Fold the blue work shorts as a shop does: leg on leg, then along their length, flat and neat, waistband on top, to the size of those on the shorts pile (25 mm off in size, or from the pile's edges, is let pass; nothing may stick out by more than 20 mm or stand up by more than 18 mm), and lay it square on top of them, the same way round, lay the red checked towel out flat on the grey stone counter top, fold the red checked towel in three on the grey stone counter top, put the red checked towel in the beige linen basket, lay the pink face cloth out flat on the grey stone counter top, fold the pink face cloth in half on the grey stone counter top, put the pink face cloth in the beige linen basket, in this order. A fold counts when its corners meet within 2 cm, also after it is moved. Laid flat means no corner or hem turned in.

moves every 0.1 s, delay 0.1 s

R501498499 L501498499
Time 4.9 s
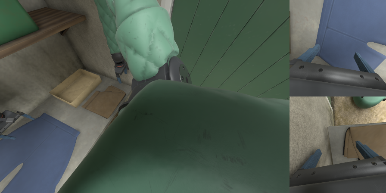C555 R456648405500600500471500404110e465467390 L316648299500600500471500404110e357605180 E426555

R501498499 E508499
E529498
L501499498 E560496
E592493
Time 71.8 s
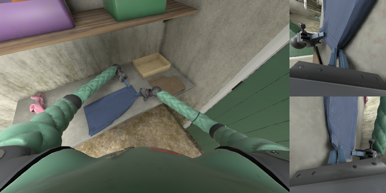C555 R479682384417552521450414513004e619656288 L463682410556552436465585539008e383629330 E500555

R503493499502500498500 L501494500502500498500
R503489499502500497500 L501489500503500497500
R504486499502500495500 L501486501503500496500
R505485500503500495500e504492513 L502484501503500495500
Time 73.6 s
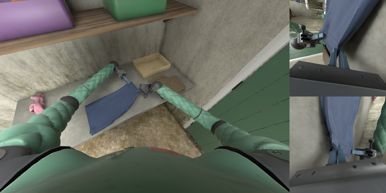C555 R482670385425561526438422505004e620654291 L465671410564549440478586547008e379629327 E500555

Re471523480
Re470522480
Re468522480
Re466520481
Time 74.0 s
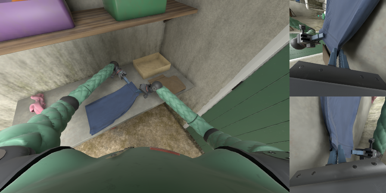C555 R482670385425561525438422505004e609664282 L465671410564549440478586547008e379629327 E500555

Re475513487
hold
hold
hold
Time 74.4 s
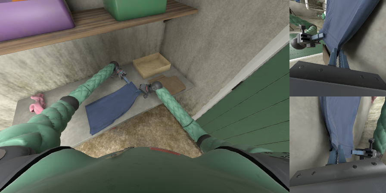C555 R482671385425561526438422505004e600670275 L465671410564549440478586547008e380629327 E500555

R503498498
R503495497501499497500 L500494501502499498500
R503491497503499494500 L500490501503499496500
R505485496506499490500 L501485501504498495500
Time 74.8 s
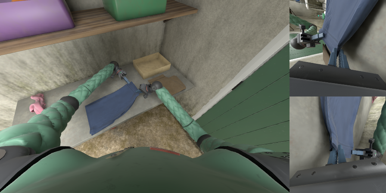C555 R482670385426562526436423504004e600669276 L465671410564549441479585548008e379629327 E500555

R506480496508498487500 L502481501505497493500e497499499
R507477495508498487500 L502478500505497492500
R508476495508498486500 L502476499505498492500
R510475496508497486500 L503475499505498492500
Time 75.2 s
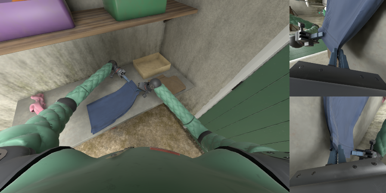C555 R484663384437571531425434496004e602666282 L466664410570545446486584552007e376630324 E500555

R510474496507497486500 L503475499505497492500
R511472496508498486500 L504473499506497492500
R511472495508497486500 L503472499506497492500
R512470495508495487500 L504471498506495492500
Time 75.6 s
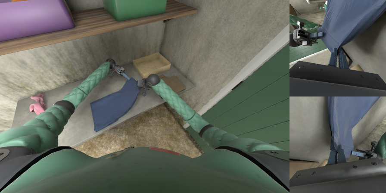C555 R487654383449577537414450487004e605661291 L468656409576541450494582557007e373631320 E500555

R513468494508494488500 L504469497506493492500
R515466494509493488500 L505467497507492493500e492502490
R515465494509493488500 L506466496507492493500e492502491
R517462495509493488500 L506463495507492492500
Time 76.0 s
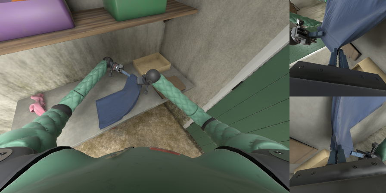C555 R491640382461580545408471473004e609654301 L471642407585535461499576565007e369634315 E500555

R518463495509493489500 L507463495507492492500
R518462497509493489500 L507463495507492493500
R519462497509493489500 L507463494506492493500
R519462498508492490500 L507463494506491493500
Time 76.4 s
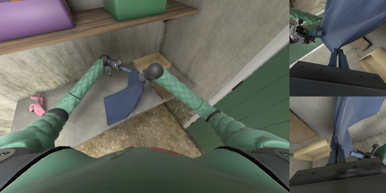C555 R497627381468579552408488462004e615645311 L474629404591529472500570571007e366636309 E500555

R518463500508490491500 L508463494507489494500
R519462501508488493500 L508464494506487495500e494502490
R520463502508487495500 L509464494505486496500
R522463504508487495500 L510463494505486497500
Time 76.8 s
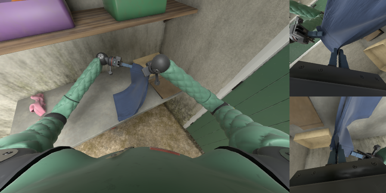C555 R504610382470576558415507448004e623634318 L479613401597521490495563578007e363638303 E500555

R522463505508487495500 L511464494506486497500
R522463506508487496500 L511464494506486497500
R523464506507487496500 L511465494505486497500
R523466507507486496500 L512467494505486497500
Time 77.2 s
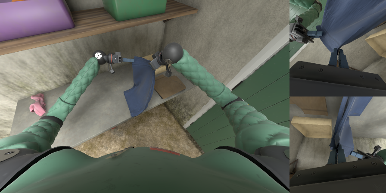C555 R512595384463571560428519434004e634622319 L484598398598517511481557580007e359637300 E500555

R523467509508486496500 L513468495505485497500
R522469509507486497500 L513470495504485498500
R522469511505485499500 L514471495503485499500
R523468514503485500500 L516470495503484499500
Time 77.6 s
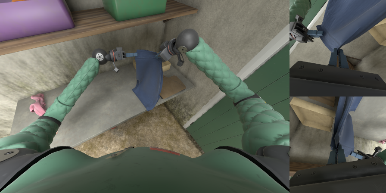C555 R521583388455567558444529423004e645611318 L490585396594512532467553578007e358636300 E500555

R523469515503485500500 L518470495503483500500
R522470516503485500500 L519472496502484500500e543523516
R522472517503484500500 L520473497502484499500
R521476518503484500500 L519477499502484499500
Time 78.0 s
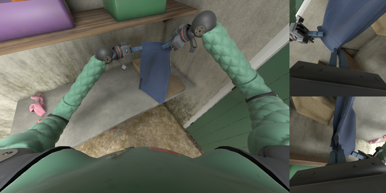C555 R529571395442565549463533413004e653602316 L498573395584511553449550571007e368641306 E500555

R521478519504485501500 L519479501502483500500
R521483519503486500500 L518484504501484500500
R522487521502486500500 L518488507501485499500
R522489525501487500500 L519490511501486499500
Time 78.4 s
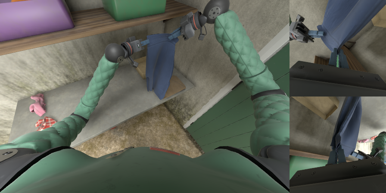C555 R537564402433563538482536408004e655598315 L505566395572509569436548560007e393651312 E500555

R523490530501488500500 L521491514500486500500
R523492531501489500500 L522493516500487500500
R522493531501489500500 L522494516500487500500
R517493525501492500500 L517496513500490500500
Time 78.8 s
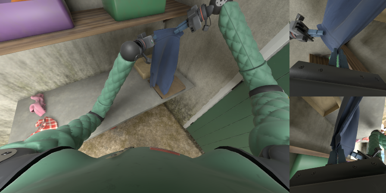C555 R546561413426563525500536407004e652596320 L515563401557508582426548547007e417654317 E500555

R511494519501494499500 L512496510500492499500
R506495509 L504497503
hold
L497497497
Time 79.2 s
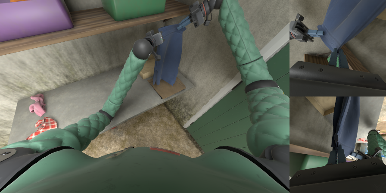C555 R551560423424563516512537408004e648594324 L523562407546508588421548537007e429655318 E500555

R501496500
R502497501
hold
hold
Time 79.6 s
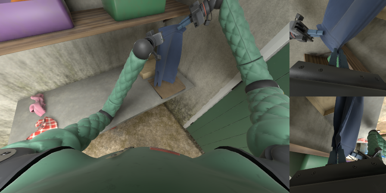C555 R552560423424563516512537408004e648594324 L523562407546508588421548537007e430655318 E500555

hold
hold
hold
L497498497
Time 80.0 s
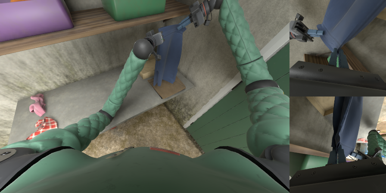C555 R552560423424563516512537408004e648594324 L523562407546508588421548537007e430655318 E500555

hold
hold
hold
hold
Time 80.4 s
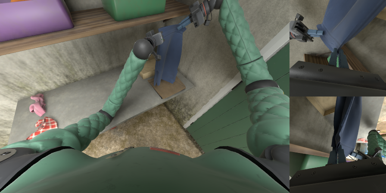C555 R552560423424563516512537408004e648594324 L523562407546508588421548537007e430655318 E500555

hold
hold
hold
hold
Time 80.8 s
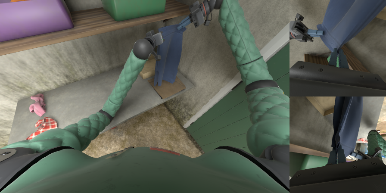C555 R552560423424563516512537408004e648594324 L523562407546508588421548537007e430655318 E500555

hold
hold
hold
hold
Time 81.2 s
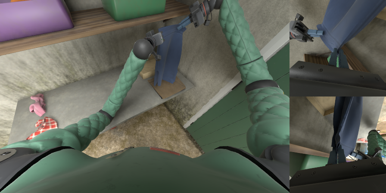C555 R552560423424563516512537408004e648594324 L523562407546508588421548537007e430655318 E500555

hold
hold
hold
hold
hold
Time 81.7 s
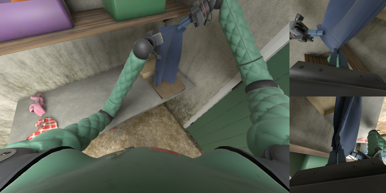C555 R552560423424563516512537408004e648594324 L523562407546508588421548537007e430655318 E500555

hold
hold
hold
hold
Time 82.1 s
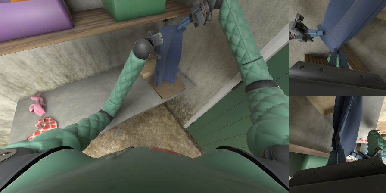C555 R552560423424563516512537408004e648594324 L523562407546508588421548537007e430655318 E500555

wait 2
R501496500500499501500 L497496498501500502500e494495505
R500495501499498502500 L496494498502500504500e490492509
R499494502498497503500 L495492498504500506500
R499494502498497504500 L494491499505501508500
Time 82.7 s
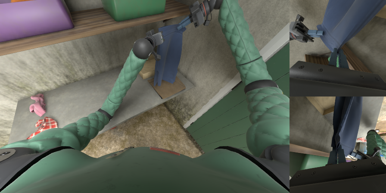C555 R552560423423563514512536408004e647594325 L523562408546508588420546538007e428653320 E500555

R499494502498496504500 L494489499505501508500
R499494502498496504500 L494489499505501508500
R500493502498496504500 L495489498505501509500
R500493502498496504500 L495489498505501509500
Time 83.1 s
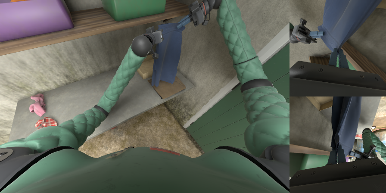C555 R550558424419558507516534407004e645595327 L522558408547507588415533542007e421648325 E500555

R500494502497496505500 L494489498505501508500
R500494502497496505500 L494489498505501508500
R500494502498496504500 L494489498505500508500
R499494502498496504500 L494489499505501508500
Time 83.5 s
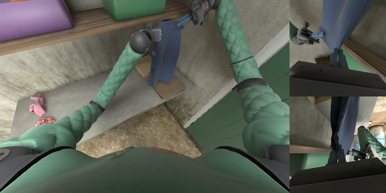C555 R550557425415552499520531407004e641596329 L521554409548506588413518546005e415642330 E500555

R500494501498497503500 L494490498504501507500
R500495501499498502500 L495493498503500505500
R501496501499499501500 L496495497502500503490
hold
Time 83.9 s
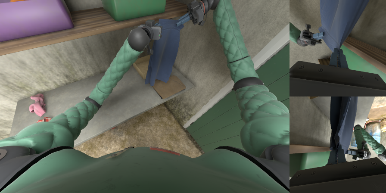C555 R549556425413548493524529407004e639597331 L520552409548506587412507548005e410637333 E500555

hold
hold
hold
hold
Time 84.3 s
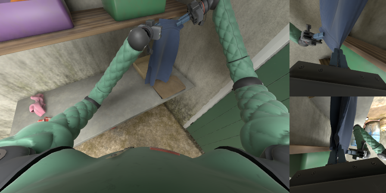C555 R549556425413548492524529407004e638597332 L520551409548506587413506548004e410637334 E500555

hold
hold
hold
hold
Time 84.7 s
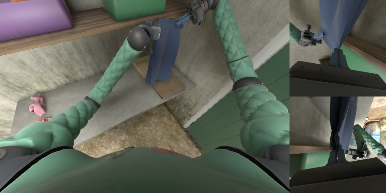C555 R549556425413548492524529407004e638597332 L520551409548506587413506548004e410637334 E500555

hold
hold
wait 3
R501496503501502500500 L496497500
R500496507501504500500 L495497505
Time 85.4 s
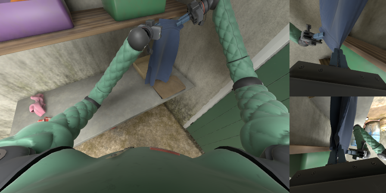C555 R549556425413548492524529407004e638597332 L520551409548506587413506548004e410637334 E500555

R498496511500506500500 L494497510
R496497514500507500500 L493498513e495495503
R496497516501508500500 L493499514e494495503
R496498517501509500500 L493499515501499499500e495497502
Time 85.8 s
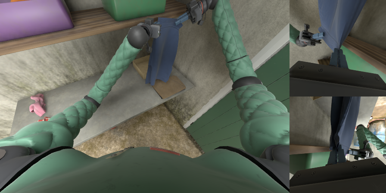C555 R548556430412548498518529406004e637597333 L519551414548506587412506548004e408636335 E500555

R496500516501508499500 L493501514e497500499
R497503513501507499500 L494505511501500499500e497503496
R500506506501506499500 L497508503501500499500e499507493
R503509498501504499500 L499511496501499499500e501511491
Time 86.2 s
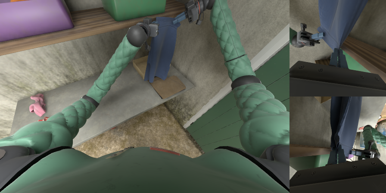C555 R546557437413549508508530405004e636596333 L518553421548505588412506548004e407635334 E500555

R505509492 L502511490501499499500
R506509488501501499500 L503511487501500499500
R507507487 L503509485501500498500
R507505486500500498500e508501492 L504508484
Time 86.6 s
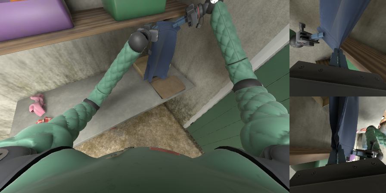C555 R547561435414550511505530405004e640599329 L519558419548503588412507548004e408640330 E500555

R508503485500500497500 L505506483500499498500
R508502484 L505505483500499497500
R508502484500501498500 L505504482
R509501485500501498500 L506504482500500498500
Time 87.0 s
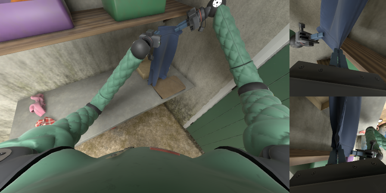C555 R550565429416552511506530405004e645600324 L521562413548502588412509547004e411646325 E500555

R508501485500500498500 L506504483500500498500
R508502485500500498500 L505505483500500498500
R508502485500500497500 L505505483500499497500
R507502485500500497500 L505506483500499497500e510511489
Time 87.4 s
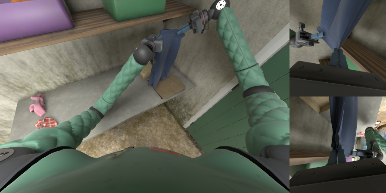C555 R553567422417555511507530405004e649600320 L524565406548500588413512547004e414651320 E500555

R508502485500500497500 L505507483500499497500
R507503485500500497500 L505507484500500496500
R507503486500500497500 L505507484500500496500
R507503486499500496500 L504507485500499497500
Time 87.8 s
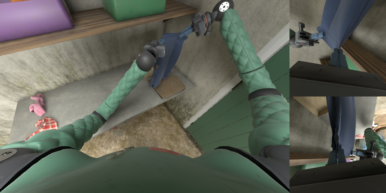C555 R556569417420558511509529405004e653600315 L527568401547498588413516547004e418656315 E500555

R506502489 L503506487500499497500
R504501492500500498500 L502504490
R502499496 L500502494
R501498499 L498500497499500499500
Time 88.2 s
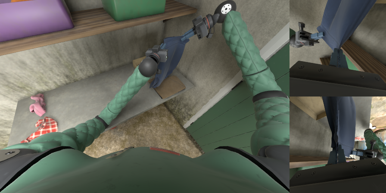C555 R558571411422562510510528404004e656600312 L529571395546496589414520546004e422661309 E500555

hold
hold
R501492499501500500500 L499494498501500500500
R501487500502498500500 L500489499502500500500
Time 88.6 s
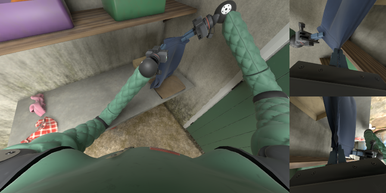C555 R558571411422562510510528404004e656599312 L530572395547497588414521546004e422661308 E500555

R501482501503496500500 L500484501503500500500
R500478503503494501500 L499482502503500501500e501490515
R499477504503494501500 L498481504503500501500e500489517
R498478506503494500500 L498480506503500500500e501489516
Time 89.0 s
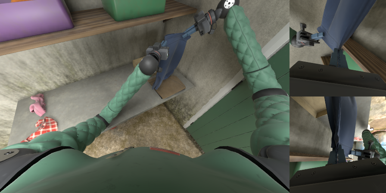C555 R559565412422562507516531406004e655597315 L530567396547494588414518547004e423659312 E500555

R498479508503495500500 L497481508503499500500e501489515
R497481510503496501500 L495482509
R495485512503497501500 L494487512502500500500
R493489515502497500500 L492490514
